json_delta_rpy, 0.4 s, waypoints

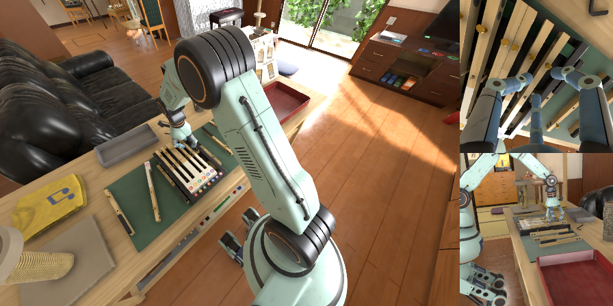R 519 -15 79, 7 -2 -100, 1 -100 2, 40, tips 0 -15 146, 30 17 147, -30 17 147. Base. Camera 29 159 673, 41 -40 -82, -70 -71 0

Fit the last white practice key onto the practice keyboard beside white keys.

{"arm": {"position": {"x": -29.2, "y": 60.8, "z": 40.2}, "rotation": {"roll": 0.1, "pitch": 0.5, "yaw": 29.6}, "thumb": {"thumb_x": 0.0, "thumb_y": -0.7, "thumb_z": 0.2}, "index": {"index_x": 0.4, "index_y": 0.0, "index_z": 0.1}, "middle": {"middle_x": 0.0, "middle_y": 0.3, "middle_z": 0.0}}, "base": {"forward": 0.2, "left": -0.6, "turn_left": 0.0}}
